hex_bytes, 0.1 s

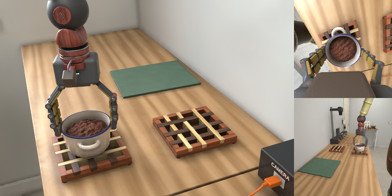R -166 444 691, 0 100 0, 100 0 6, 116. Base. Camera 524, -2 47 88, 100 5 0

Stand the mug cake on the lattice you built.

8008038157FC821801007800800800
